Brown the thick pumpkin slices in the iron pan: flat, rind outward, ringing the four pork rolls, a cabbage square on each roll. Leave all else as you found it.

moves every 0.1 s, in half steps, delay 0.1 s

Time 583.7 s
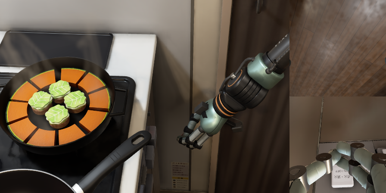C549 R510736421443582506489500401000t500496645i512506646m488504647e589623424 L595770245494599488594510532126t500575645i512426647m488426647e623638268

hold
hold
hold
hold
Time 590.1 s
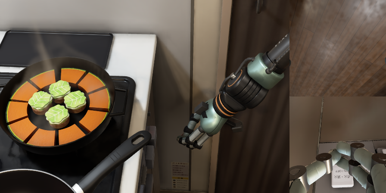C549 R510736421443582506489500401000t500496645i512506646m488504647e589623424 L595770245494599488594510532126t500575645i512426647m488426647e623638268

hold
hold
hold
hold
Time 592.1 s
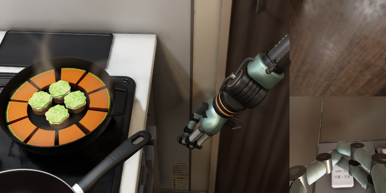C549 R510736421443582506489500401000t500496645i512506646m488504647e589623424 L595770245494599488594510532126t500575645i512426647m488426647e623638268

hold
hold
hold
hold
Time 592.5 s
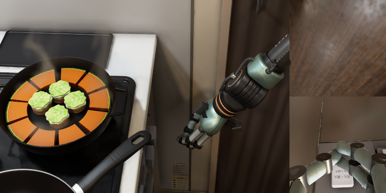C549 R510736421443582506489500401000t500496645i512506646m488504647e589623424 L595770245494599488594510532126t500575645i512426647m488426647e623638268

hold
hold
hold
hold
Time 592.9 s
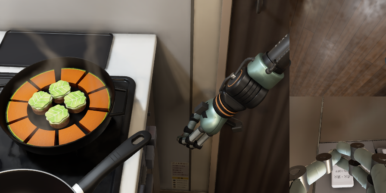C549 R510736421443582506489500401000t500496645i512506646m488504647e589623424 L595770245494599488594510532126t500575645i512426647m488426647e623638268

hold
hold
hold
hold
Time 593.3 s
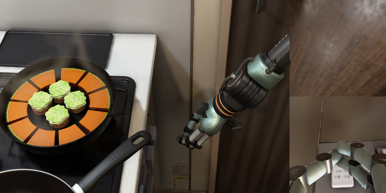C549 R510736421443582506489500401000t500496645i512506646m488504647e589623424 L595770245494599488594510532126t500575645i512426647m488426647e623638268

hold
hold
hold
hold
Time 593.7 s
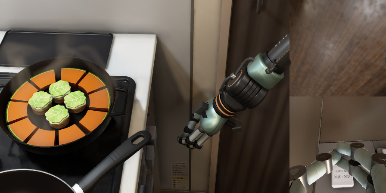C549 R510736421443582506489500401000t500496645i512506646m488504647e589623424 L595770245494599488594510532126t500575645i512426647m488426647e623638268

hold
hold
hold
hold
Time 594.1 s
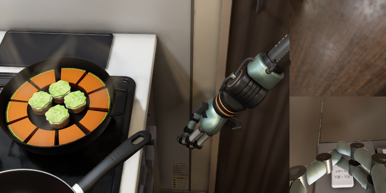C549 R510736421443582506489500401000t500496645i512506646m488504647e589623424 L595770245494599488594510532126t500575645i512426647m488426647e623638268

hold
hold
hold
hold
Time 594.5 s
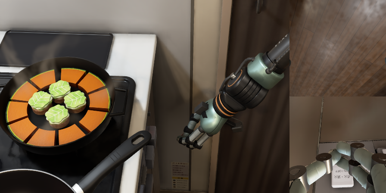C549 R510736421443582506489500401000t500496645i512506646m488504647e589623424 L595770245494599488594510532126t500575645i512426647m488426647e623638268

hold
hold
hold
hold
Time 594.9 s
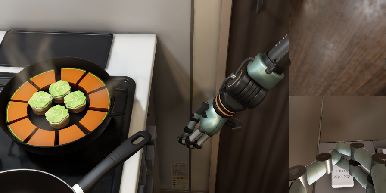C549 R510736421443582506489500401000t500496645i512506646m488504647e589623424 L595770245494599488594510532126t500575645i512426647m488426647e623638268

hold
hold
hold
hold
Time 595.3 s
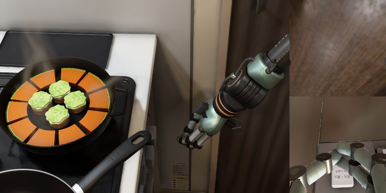C549 R510736421443582506489500401000t500496645i512506646m488504647e589623424 L595770245494599488594510532126t500575645i512426647m488426647e623638268

hold
hold
hold
hold
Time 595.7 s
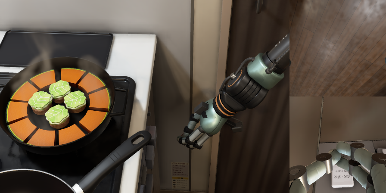C549 R510736421443582506489500401000t500496645i512506646m488504647e589623424 L595770245494599488594510532126t500575645i512426647m488426647e623638268

hold
hold
hold
hold
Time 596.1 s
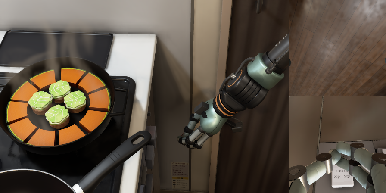C549 R510736421443582506489500401000t500496645i512506646m488504647e589623424 L595770245494599488594510532126t500575645i512426647m488426647e623638268

hold
hold
hold
hold
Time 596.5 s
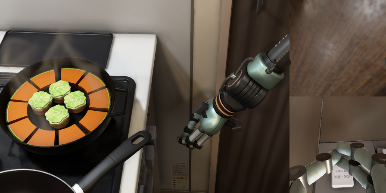C549 R510736421443582506489500401000t500496645i512506646m488504647e589623424 L595770245494599488594510532126t500575645i512426647m488426647e623638268

hold
hold
hold
hold
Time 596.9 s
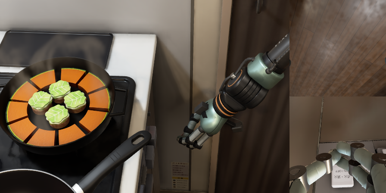C549 R510736421443582506489500401000t500496645i512506646m488504647e589623424 L595770245494599488594510532126t500575645i512426647m488426647e623638268

hold
hold
hold
hold
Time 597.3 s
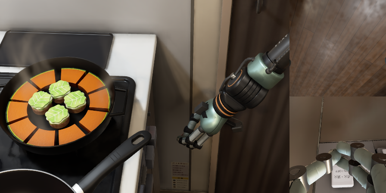C549 R510736421443582506489500401000t500496645i512506646m488504647e589623424 L595770245494599488594510532126t500575645i512426647m488426647e623638268

hold
hold
hold
hold
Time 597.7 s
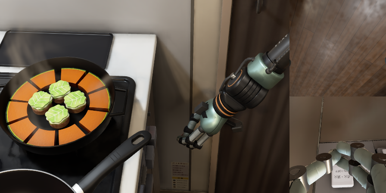C549 R510736421443582506489500401000t500496645i512506646m488504647e589623424 L595770245494599488594510532126t500575645i512426647m488426647e623638268

hold
hold
hold
hold
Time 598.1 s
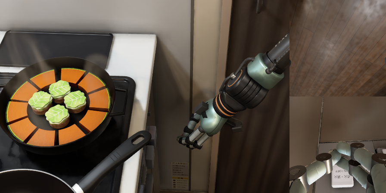C549 R510736421443582506489500401000t500496645i512506646m488504647e589623424 L595770245494599488594510532126t500575645i512426647m488426647e623638268

hold
hold
hold
hold
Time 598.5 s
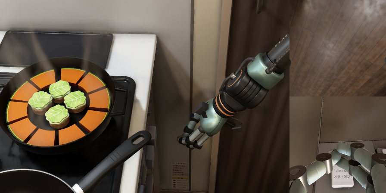C549 R510736421443582506489500401000t500496645i512506646m488504647e589623424 L595770245494599488594510532126t500575645i512426647m488426647e623638268

hold
hold
hold
hold
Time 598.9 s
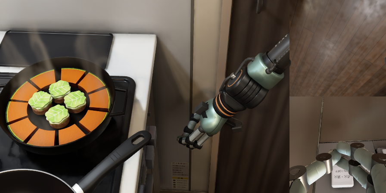C549 R510736421443582506489500401000t500496645i512506646m488504647e589623424 L595770245494599488594510532126t500575645i512426647m488426647e623638268

hold
hold
hold
hold
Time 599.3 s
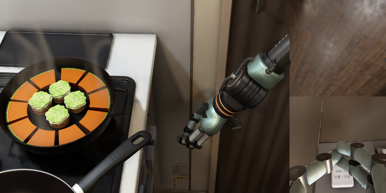C549 R510736421443582506489500401000t500496645i512506646m488504647e589623424 L595770245494599488594510532126t500575645i512426647m488426647e623638268

hold
hold
hold
hold
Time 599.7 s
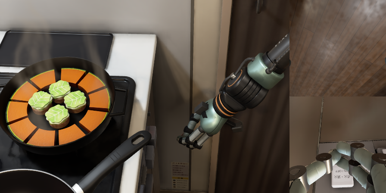C549 R510736421443582506489500401000t500496645i512506646m488504647e589623424 L595770245494599488594510532126t500575645i512426647m488426647e623638268

hold
hold
hold
hold
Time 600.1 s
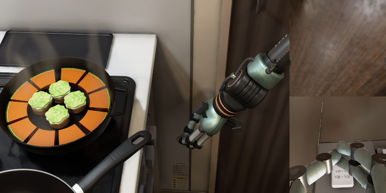C549 R510736421443582506489500401000t500496645i512506646m488504647e589623424 L595770245494599488594510532126t500575645i512426647m488426647e623638268

hold
hold
hold
hold
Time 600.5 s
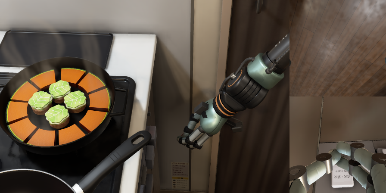C549 R510736421443582506489500401000t500496645i512506646m488504647e589623424 L595770245494599488594510532126t500575645i512426647m488426647e623638268

hold
hold
hold
hold
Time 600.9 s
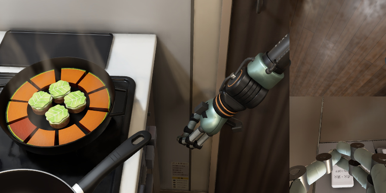C549 R510736421443582506489500401000t500496645i512506646m488504647e589623424 L595770245494599488594510532126t500575645i512426647m488426647e623638268

hold
hold
hold
hold
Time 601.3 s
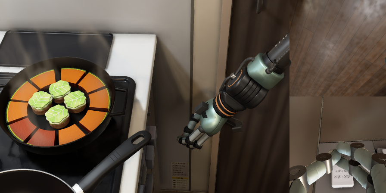C549 R510736421443582506489500401000t500496645i512506646m488504647e589623424 L595770245494599488594510532126t500575645i512426647m488426647e623638268

hold
hold
hold
hold
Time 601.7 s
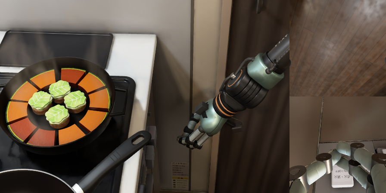C549 R510736421443582506489500401000t500496645i512506646m488504647e589623424 L595770245494599488594510532126t500575645i512426647m488426647e623638268

hold
hold
hold
hold
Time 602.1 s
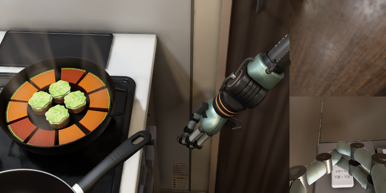C549 R510736421443582506489500401000t500496645i512506646m488504647e589623424 L595770245494599488594510532126t500575645i512426647m488426647e623638268

hold
hold
hold
hold
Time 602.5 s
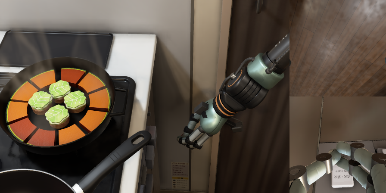C549 R510736421443582506489500401000t500496645i512506646m488504647e589623424 L595770245494599488594510532126t500575645i512426647m488426647e623638268

hold
hold
hold
hold
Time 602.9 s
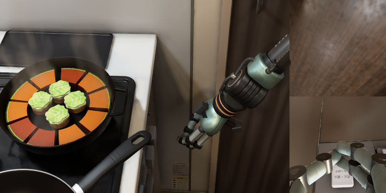C549 R510736421443582506489500401000t500496645i512506646m488504647e589623424 L595770245494599488594510532126t500575645i512426647m488426647e623638268

hold
hold
hold
hold
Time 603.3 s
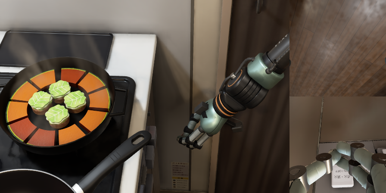C549 R510736421443582506489500401000t500496645i512506646m488504647e589623424 L595770245494599488594510532126t500575645i512426647m488426647e623638268

hold
hold
hold
hold
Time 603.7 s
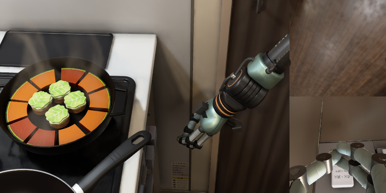C549 R510736421443582506489500401000t500496645i512506646m488504647e589623424 L595770245494599488594510532126t500575645i512426647m488426647e623638268

hold
hold
hold
hold
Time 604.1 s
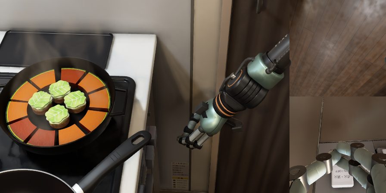C549 R510736421443582506489500401000t500496645i512506646m488504647e589623424 L595770245494599488594510532126t500575645i512426647m488426647e623638268

hold
hold
hold
hold
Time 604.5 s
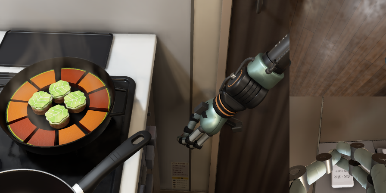C549 R510736421443582506489500401000t500496645i512506646m488504647e589623424 L595770245494599488594510532126t500575645i512426647m488426647e623638268

hold
hold
hold
hold
